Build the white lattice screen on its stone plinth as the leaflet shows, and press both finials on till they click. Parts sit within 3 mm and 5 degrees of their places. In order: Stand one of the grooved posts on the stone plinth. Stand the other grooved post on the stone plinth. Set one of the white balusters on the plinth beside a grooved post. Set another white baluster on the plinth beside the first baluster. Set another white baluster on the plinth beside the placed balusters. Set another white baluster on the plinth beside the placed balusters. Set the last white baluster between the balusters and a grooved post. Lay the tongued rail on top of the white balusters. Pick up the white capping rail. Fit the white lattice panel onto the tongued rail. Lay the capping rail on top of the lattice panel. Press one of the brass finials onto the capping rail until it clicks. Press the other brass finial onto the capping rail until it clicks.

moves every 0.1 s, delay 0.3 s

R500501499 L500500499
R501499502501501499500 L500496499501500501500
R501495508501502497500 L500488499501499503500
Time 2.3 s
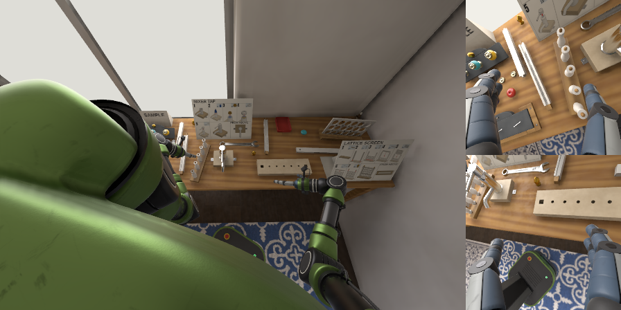C560 R578711330467580551594523524126t500425646i512574647m488574647e569656233 L431711378501583556584530454126t500575645i512426647m488426647e458659280 E532560

R503490516502503495500 L501476499502497505500
R504484524503505493500 L501464499503496507500
R504481529504507491500 L501456499505494508500
R505478532504508490500 L501453499505494509500
R504481529503507491500 L502458498504494508500
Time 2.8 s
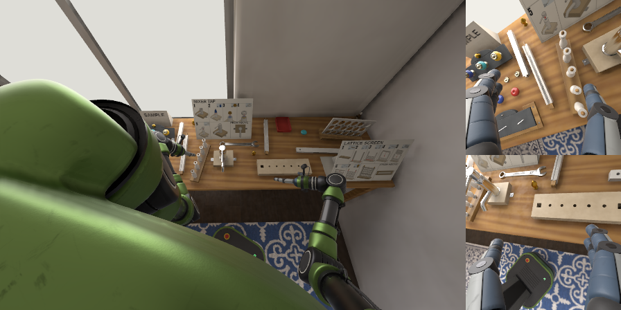C560 R579709333471580552595519522126t500425646i512574647m488574647e569656234 L431706379497582557583533456126t500575645i512426647m488426647e459659279 E532560

R503484523503506493500 L501465498503495506500
R502490515502504495500 L501477498503497504500
L500489499502498502500
hold
R500500499 L500500499
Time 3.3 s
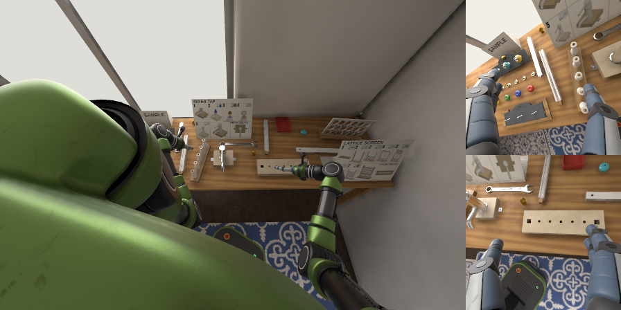C560 R581701346487580558599506513126t500425646i512574647m488574647e569655238 L431688379483577561582545465126t500575645i512426647m488426647e461659274 E532560

hold
hold
hold
hold
R500501498 L500501498
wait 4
B504497503
B510493507
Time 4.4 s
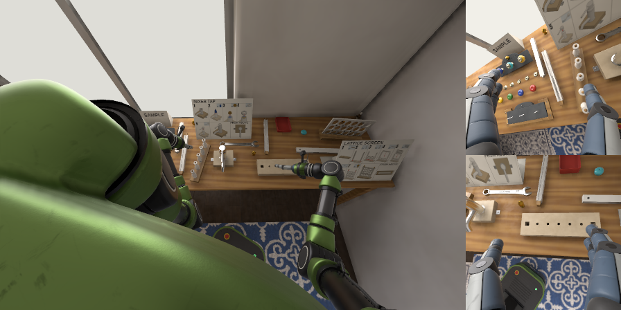C560 R581700347489580559599505512126t500425646i512574647m488574647e568655238 L431686378482576562582546467126t500575645i512426647m488426647e462660273 E532560

B517488513
B524484518
B531480522
B537476526
B542472531
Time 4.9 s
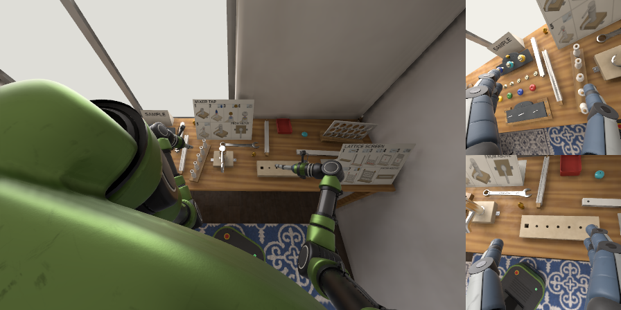C560 R582700347489580559599504512126t500425646i512574647m488574647e569655238 L432686379482576562582546467126t500575645i512426647m488426647e462660274 E532560

R501502500 B547469535
B551467537
B555465540
B558464542
B560462544
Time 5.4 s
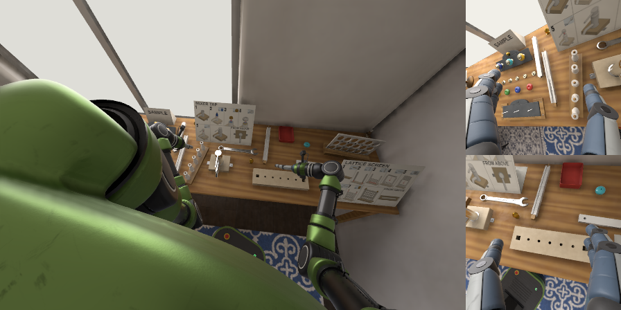C560 R582700347489580559599505512126t500425646i512574647m488574647e566655236 L432686379482576562582546467126t500575645i512426647m488426647e460660273 E532560

B561461544
B561461545
B561462544
B560462543
B558463542
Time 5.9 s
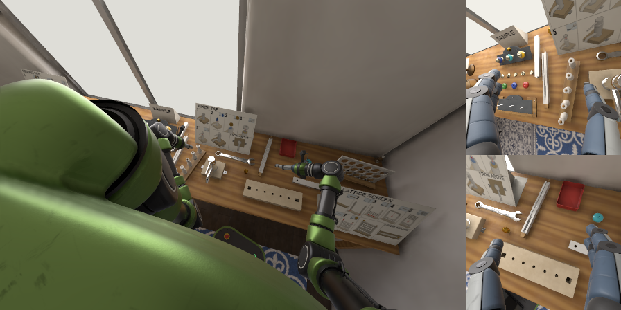C560 R581700347489580559599505512126t500425646i512574647m488574647e565655236 L431686379482576562582546467126t500575645i512426647m488426647e459660273 E532560

B554466541
B550469538
B544470531
B540471528
B535475526
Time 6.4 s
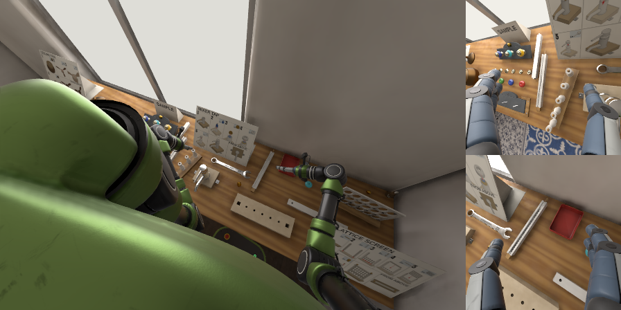C562 R580701336489581557599505512126t500425646i512574647m488574647e563654217 L431687368482577561582546466126t500575645i512426647m488426647e459657254 E532560

B529481523
B523486518
R502493509 B518490513
B511493507
hold
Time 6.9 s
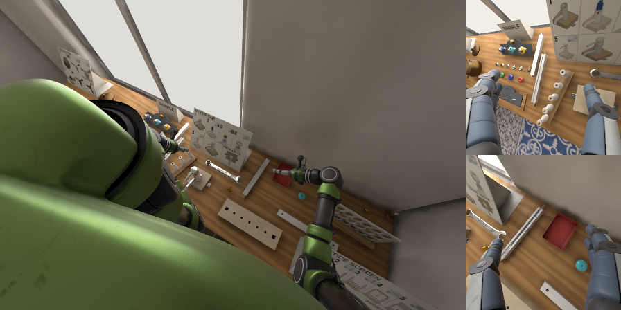C562 R573700335488581557599506512126t500425646i512574647m488574647e556656218 L424684367482576562582546467126t500575645i512426647m488426647e456658259 E532560

R500491497503500499500
R498486500504500498500
R499484505505500498500
R502486508
hold
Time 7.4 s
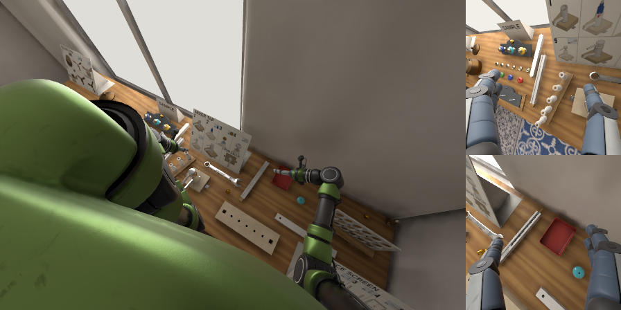C562 R573701334488581557599506512126t500425646i512574647m488574647e556656218 L424684366482576562582547467126t500575645i512426647m488426647e455658258 E531560

R502496502
R501499498
R499498497
hold
hold
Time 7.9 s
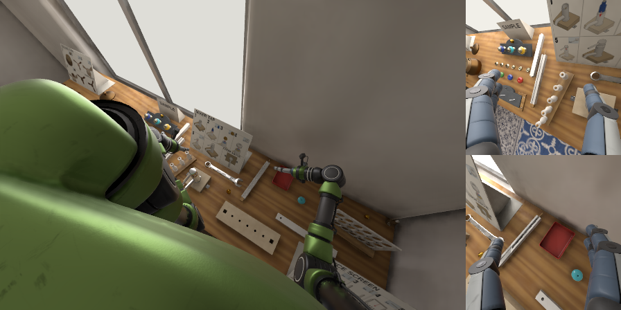C562 R574698335489580559599505512126t500425646i512574647m488574647e557655218 L425684367482576562582547467126t500575645i512426647m488426647e456657257 E532560

R500494502
R501496501 L501500499500500500500
R501499500 L502502498
R500505499e515499532 L501507497e492508516
R500512499e516507532 L498516496e492517517
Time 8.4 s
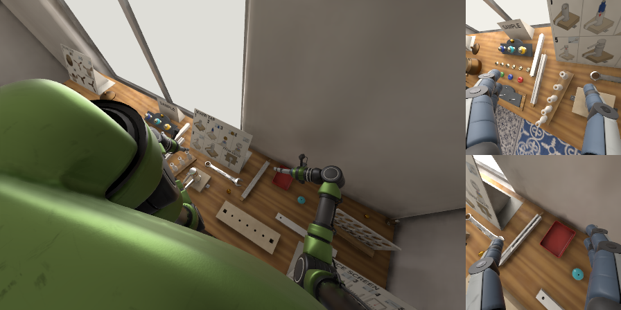C562 R574698335489580559599505512126t500425646i512574647m488574647e557656218 L425684367482576562582547467126t500575645i512426647m488426647e456658258 E532560

R499521499e516515533 L497525497e491524518
R500528500e516517533 L497532498e492526517
R500530500501500500500e516517533 L497533499e492526516
R500528500e516517533 L497531498e492526516
R500525499e515517532 L497528498e492526517
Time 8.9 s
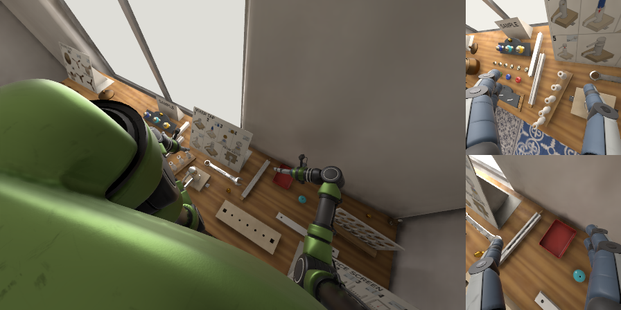C562 R574699335489580559599505512126t500425646i512574647m488574647e557655218 L426684367482576562582547467126t500575645i512426647m488426647e457656258 E532560

R500524499e515517532 L497527497e492526517
R500524499e515517532 L497526498e492526517
R500524499500500499500e515517532 L498526498e492526517
R500525499e515517532 L498527498e492526517
R499525499e515517531 L498527498e492526516
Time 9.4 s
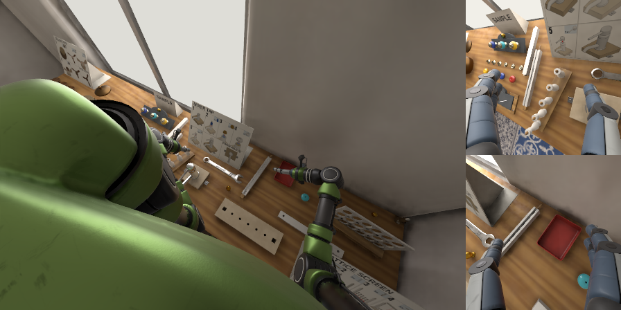C562 R574700335488580559599505512126t500425646i512574647m488574647e558654219 L426685367482576562582547467126t500575645i512426647m488426647e457656258 E532560

R499526499e515517530 L497527498e492526516
R499526499e515517530 L497527498e492526516
R500524499e515517530 L497524498e492526517
R500518499e515516530 L498518498e491524518
L498510498
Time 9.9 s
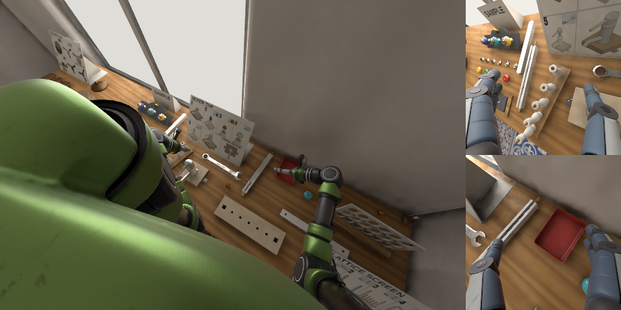C562 R574700336489580559599505512126t500425646i512574647m488574647e558654219 L426685367482576562582547467126t500575645i512426647m488426647e457656258 E532560

L498505498
hold
hold
hold
hold
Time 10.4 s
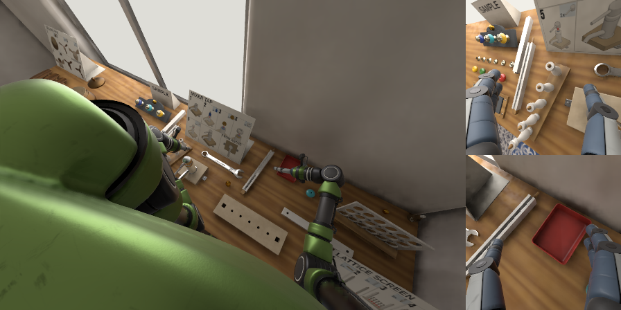C562 R574699336489580559599505512126t500425646i512574647m488574647e558655220 L426683368482576562582547467126t500575645i512426647m488426647e457658259 E532560

E498500
R499501498500500501500 E481500
E452500
E420500
R500501499 E400500
E399500
E420500
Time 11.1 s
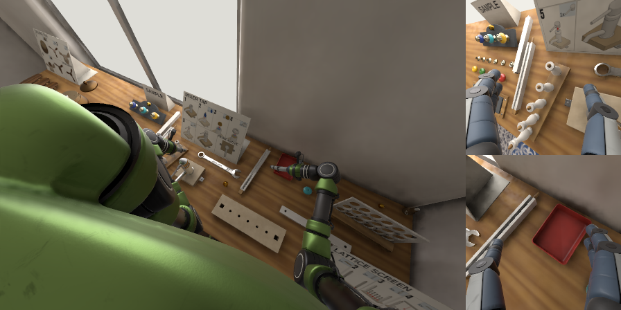C562 R567699340484580558598505519126t500425646i512574647m488574647e559655223 L417684362478576561584547472126t500575645i512426647m488426647e455658256 E528560

hold
hold
hold
hold
hold
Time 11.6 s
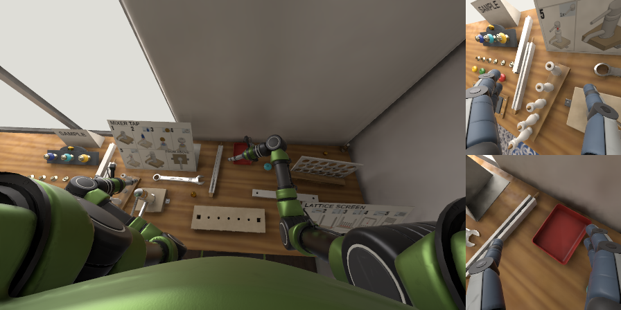C562 R513699358460580545580506560126t500425646i512574647m488574647e557655249 L369684311453576545588547512126t500575645i512426647m488426647e449657232 E502560

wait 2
R493502496498502498500t500506500i500494500m500494500
R485503494494505496500t500512500i500488500m500488500
R474504491490510493500t500511500i500489500m500489500
R466504489486513491500t500511499i500490499m500490499
R459505486482518491500t500511500i500489500m500489500
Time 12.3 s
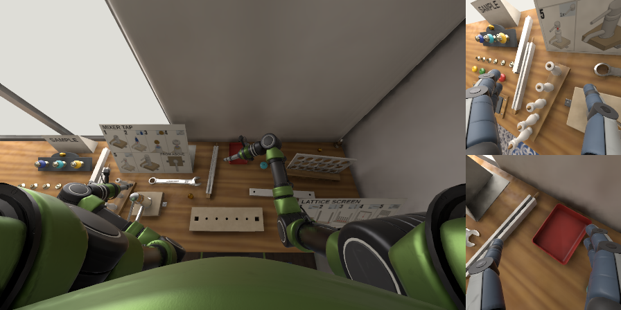C562 R509699358460581544578506562126t500427646i512572647m488572647e556655250 L367684308452576544587547514126t500575645i512426647m488426647e449657231 E500560

R455506485480521491500t500511500i500489500m500489500
R455506484480523492500t500512500i500488500m500488500
R456505483480524492500t500511500i500489500m500489500
R459505484481525493500t500511500i500489500m500489500
R462505485482526493500t500512500i500488500m500488500
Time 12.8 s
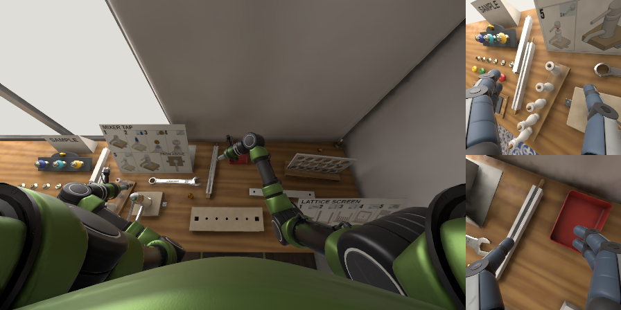C562 R494701353480594529592507539088t500447646i512552647m488552647e549654255 L367684308452576543587547514126t500575645i512426647m488426647e449657231 E500560

R469506487485525494500t500512500i500488500m500488500
R477508490487522495500t500512500i500488500m500488500
R486510493492516497500t500503499i500498499m500498499
R493512496496510499500t500513497i500490498m500490498
R497508498499504500500t500503500i500498500m500498500
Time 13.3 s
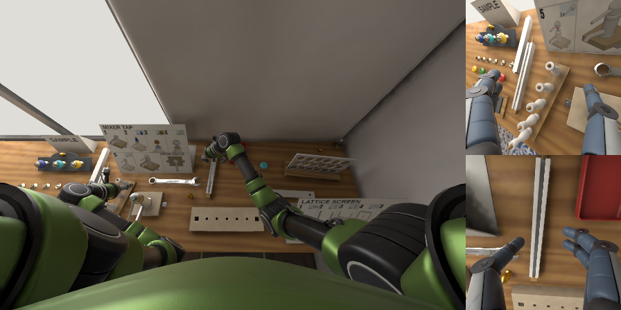C562 R479703347496600509600503505056t500463646i512536647m488536647e542651260 L367684308452576543587547514126t500575645i512426647m488426647e450657231 E500560

Rt500512497i500490498m500490498
Rt500498501i500499501m500499501
Rt500506499i500495499m500495499
Rt500495502i500502501m500502501
hold
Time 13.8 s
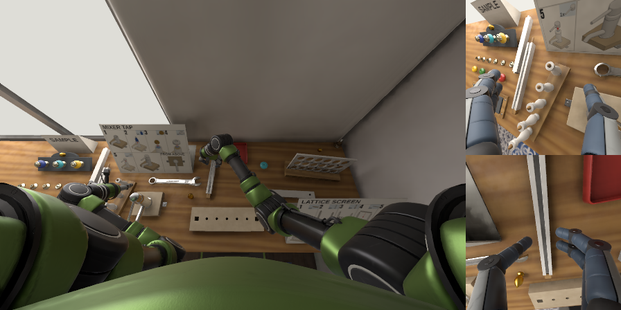C562 R475708345501600500600499490031t500477644i512525645m488525645e539649262 L367684308452576544587547514126t500575645i512426647m488426647e450657231 E500560

hold
hold
hold
R498494501
hold
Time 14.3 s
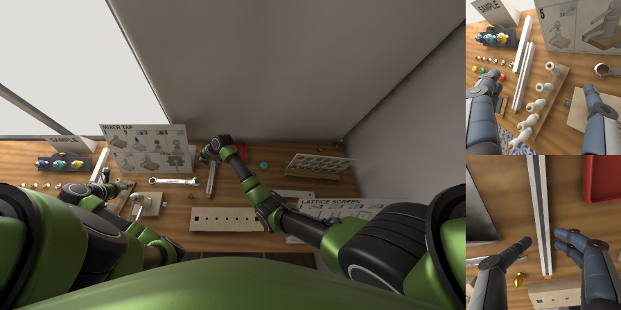C562 R476708345501600500600499490036t500472646i512526646m488526646e539649262 L367684308452576544587547514126t500575645i512426647m488426647e450657231 E500560

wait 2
R499498502
R500501502502501502500
R500506503
R499511502
R498517503
R497521503
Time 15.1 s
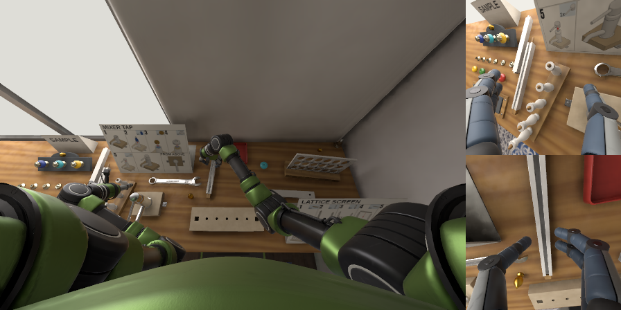C562 R476709346500600500599500490036t500472646i512526646m488526646e539649262 L367684308452576544587547514126t500575645i512426647m488426647e450657231 E500560

R496520504503500502500
R496514504
R496505504
hold
R496491505
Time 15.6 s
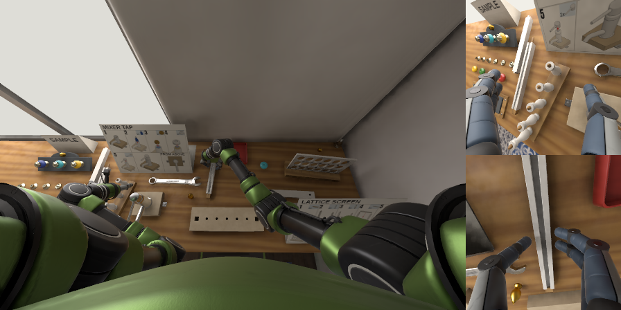C562 R476719346500600499599500489036t500472646i512526646m488526646e538649264 L367684308452576544587547514126t500575645i512426647m488426647e450657231 E500560

hold
hold
hold
hold
Rt500504500i500496500m500496500
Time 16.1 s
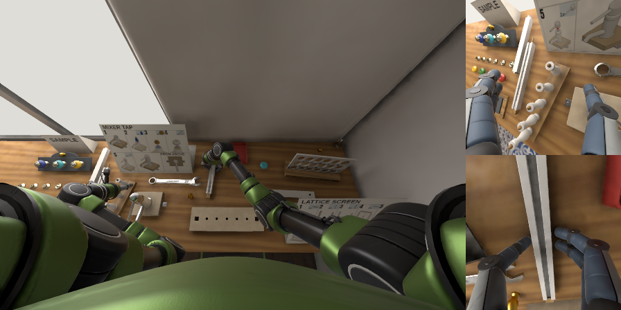C562 R476723346500600499599500489036t500472646i512526646m488526646e538649264 L367684308452576544587547514126t500575645i512426647m488426647e450657231 E500560

Rt500505500i500491500m500491500
Rt500505500i500496500m500496500
Rt500505500i500496500m500496500
Rt500505498i500497499m500497499
Rt500515494i500489496m500489496
Rt500524489i500481493m500481493
Rt500526487i500478491m500478491
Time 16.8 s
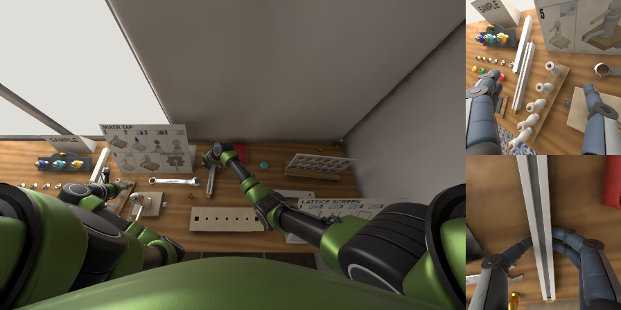C562 R476723346500600499599500489026t500477646i512520646m488520646e538649264 L367684308452576544587547514126t500575645i512426647m488426647e450657231 E500560

Rt500525488
Rt500524489
Rm500478491
hold
hold
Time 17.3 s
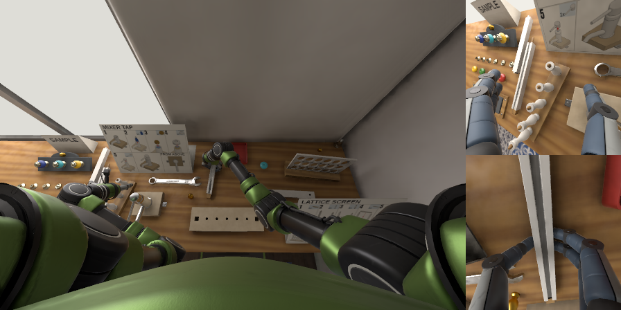C562 R476723346500600499599500489021t500481644i512519646m488520646e538649264 L367684308452576544587547514126t500575645i512426647m488426647e450657231 E500560

R496479504
R497471502504498502500
R497464498505494504500
R496463493507489507500
R495465484510483511500
R493464477514478514500
R492465469516474515500
R490466464516473515500
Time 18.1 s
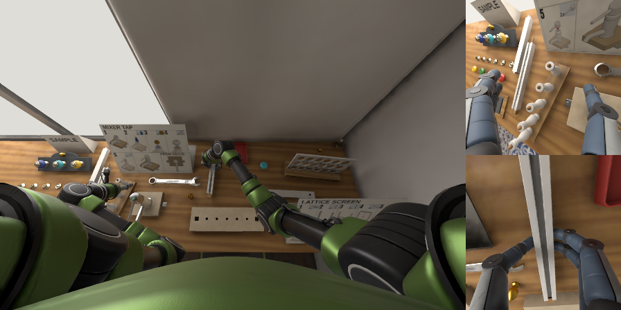C562 R475714344496600503600504497021t500481644i512519646m488520646e541651259 L367684308452576544587547514126t500575645i512426647m488426647e450657230 E500560

R490470459516472515500
R489472457516472515500
R489473456516472516500
R489473455516473516500
R490474454516474517500
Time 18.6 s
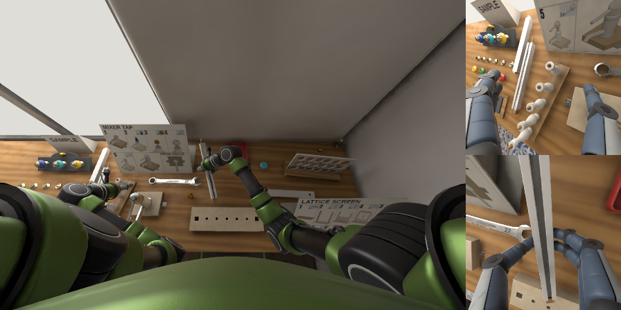C562 R471701333473594519592520533021t500481644i512519646m488520646e548655247 L367684308452576544587547514126t500575645i512426647m488426647e449657231 E500560

R490475453516474518500
R491476453516475519500t500523490i500478491m500477491
R491476453516476520500
R492477453516478522500
R493479453517479524500
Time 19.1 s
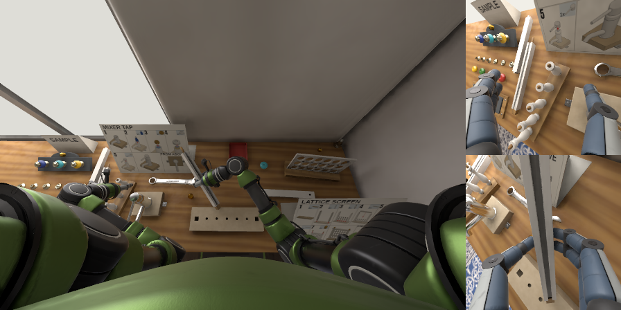C562 R466688315443578524565526571021t500481644i512519646m488520646e556657234 L367684308452576544587547514126t500575645i512426647m488426647e449657231 E500560

R494480453517481525500
R495481455517483526500
R497483456517486528500
R498486459516488529500
R499494464515491527500
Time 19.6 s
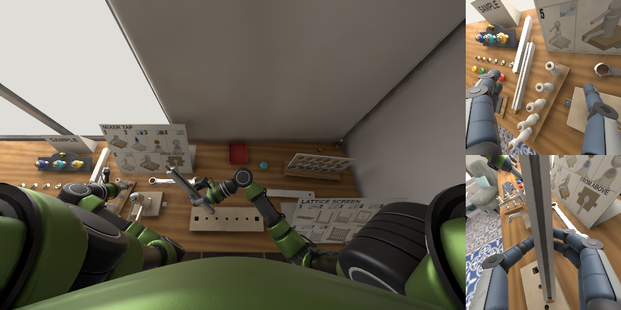C562 R462677295415550517530521593021t500481644i512519646m488519646e563657223 L367684308452576544587547514126t500575645i512426647m488426647e449657231 E500560

R499501471514493524500
R499510480510496518500
R500516487506498511500
R500514493
hold
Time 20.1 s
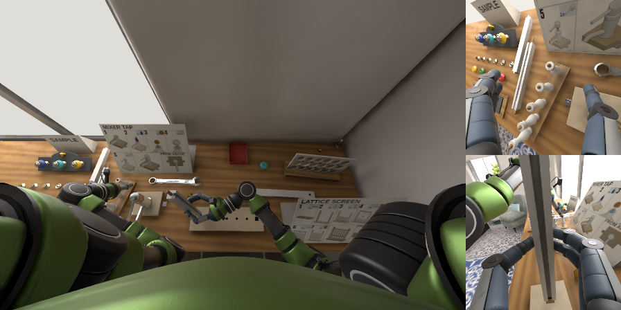C562 R461671280401510508509505599021t500481644i512519646m488519646e569656217 L367684308452576544587547514126t500575645i512426647m488426647e449657231 E500560

hold
hold
hold
hold
R498502497
R497503496
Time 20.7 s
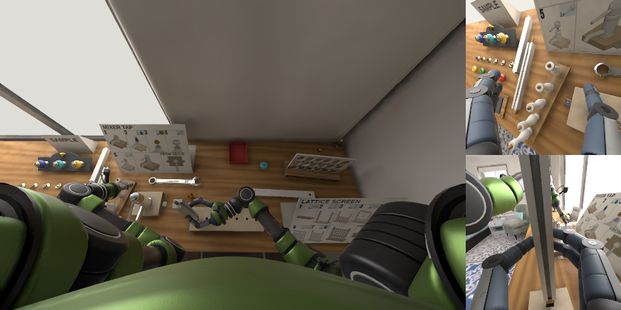C562 R461674277400500507507500600021t500481644i512519646m488519646e569656217 L367684308452576544587547514126t500575645i512426647m488426647e449657231 E500560

hold
Rt500522491i500477490m500477490
hold
hold
hold
R501503497
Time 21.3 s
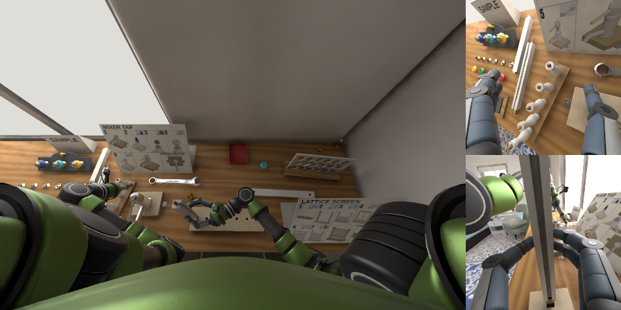C562 R460675277400500507507500600021t500480644i512519646m488519646e570656217 L367684308452576544587547514126t500575645i512426647m488426647e449657231 E500560

R501505497
R501507497
R500507497
R500507498
R499506498
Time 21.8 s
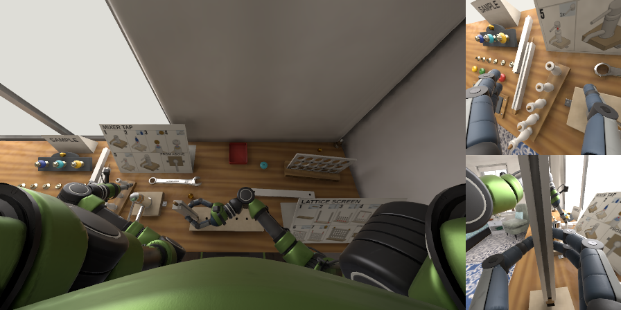C562 R461675277400500507507500600021t500480644i512519646m488519646e570656217 L367684308452576544587547514126t500575645i512426647m488426647e449657231 E500560

R499505498
R499505497
R499506497
R499508497
R499508498
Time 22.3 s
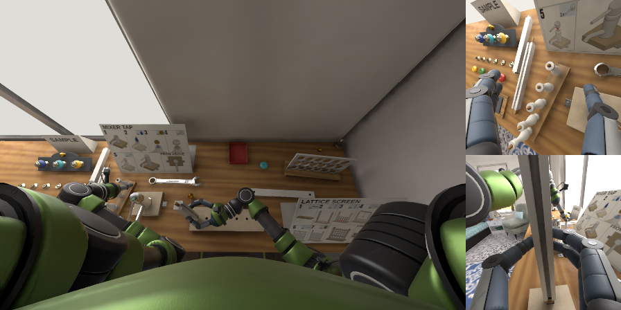C562 R461678277400500507507500600021t500480644i512519646m488519646e569656217 L367684308452576544587547514126t500575645i512426647m488426647e449657231 E500560

R500509498
R500508498
R499509497
R499508497
R499508497
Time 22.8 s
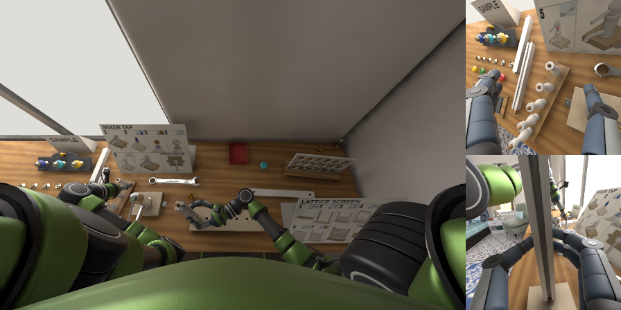C562 R461680277400500507507500600021t500480644i512519646m488519646e569656217 L367684308452576544587547514126t500575645i512426647m488426647e449657231 E500560

R499507498
hold
hold
hold
Rt500516494i500484494m500484494
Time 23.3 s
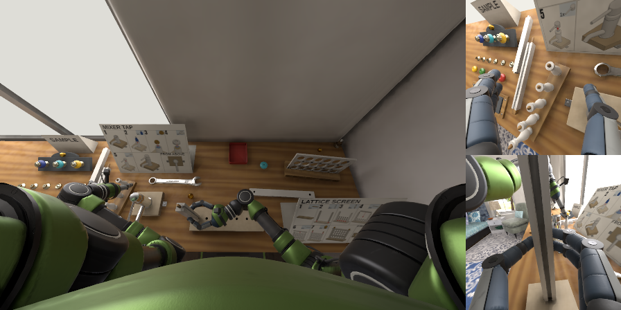C562 R461683277400500507507500600021t500480644i512519646m488519646e568656218 L367684308452576544587547514126t500575645i512426647m488426647e449657231 E500560

Rt500505499i500495499m500495499
Rt500499500i500501500m500501500
R500502497t500498500i500502500m500502500
Rt500497500i500503500m500503500
Rt500496500i500505500m500505500
Rt500492500i500508500m500508500
Rt500494500
hold
Ri500502500
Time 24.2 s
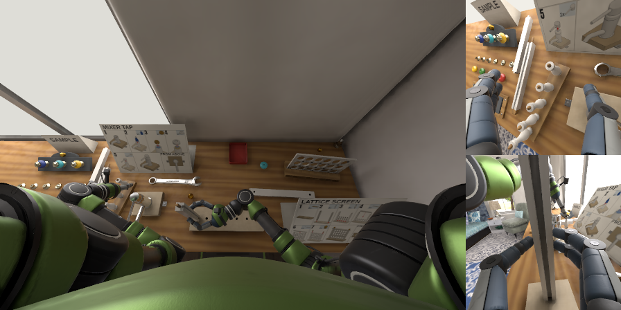C562 R461683276400500507507500600030t500476645i512523646m488523646e568656218 L367684308452576544587547514126t500575645i512426647m488426647e449657231 E500560

L498500499500500501500
L495498505500501503500
R502502498 L492494515500502505500
R510502497 L486489527499504509500
R520501497501500500500t500499501 L482485538499505512500
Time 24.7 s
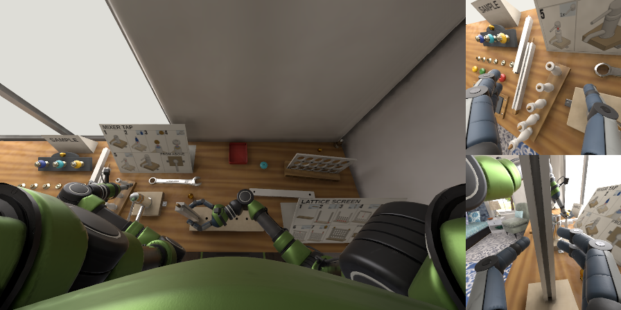C562 R461683276400500507507500600042t500470645i512529646m488529646e568656218 L367683308452576543587547514126t500575645i512426647m488426647e449657231 E500560

R527500500503499498500 L480482544499505513500
R528499507507497496500 L481482544499504513500
R518494521514493493500 L484484536499503511500
R503490534520490490500 L488488527499502509500
R484485545524487487500 L493493514
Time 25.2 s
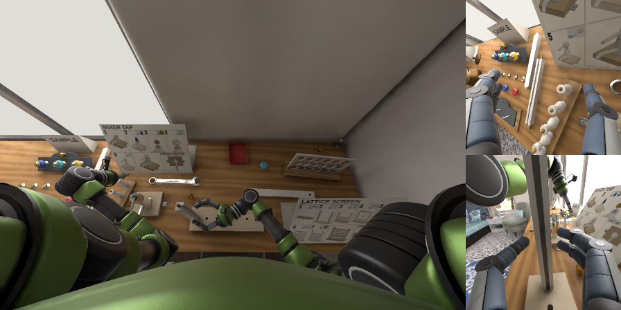C562 R468683277400501506506498600043t500469646i512529646m488529646e569656215 L360678323444569546580560509126t500575645i512426647m488426647e442657236 E500560

R468481549526486486500 L496498506
R454477549525486487500
R445475546523487488500
R439474543521489490500
R436473540519491491500
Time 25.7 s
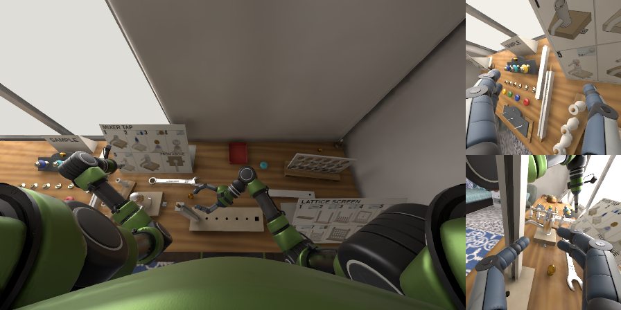C562 R463677295402519491485466593043t500469646i512529646m488529646e557657233 L356673332438563546574567506126t500575645i512426647m488426647e437656242 E500560

R435471538517492492500
R436470536516493492500
R436468535514494493500
R436463534514496494500
R437457534514497495500
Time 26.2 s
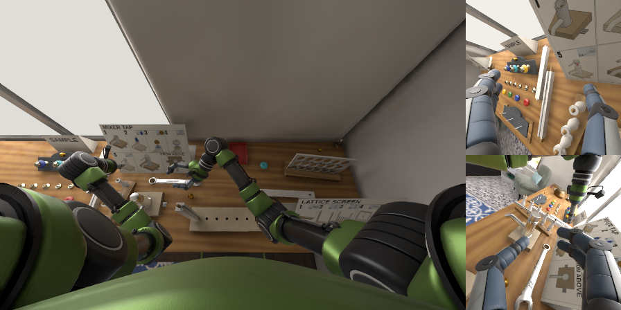C562 R439667312407534485468447578043t500469646i512529646m488529646e540652256 L356673332438563546574567506126t500575645i512426647m488426647e437656242 E500560

R438453533514498496500
R442450531514499498500
R447446529514501499500
R457447524513502501500
R467450518511502503500
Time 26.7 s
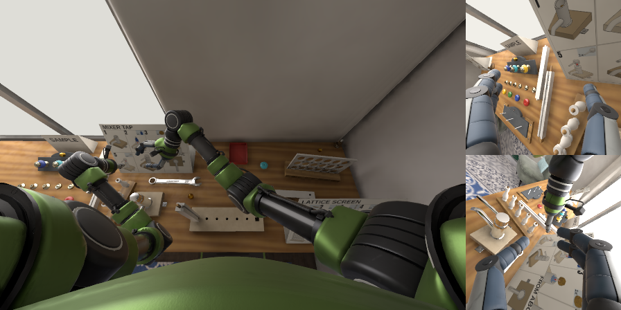C562 R412652327412545486457437565043t500469646i512529646m488529646e515633275 L356674332438563546574567506126t500575645i512426647m488426647e437656242 E500560

R480458511509501505500
hold
hold
R496462503
hold
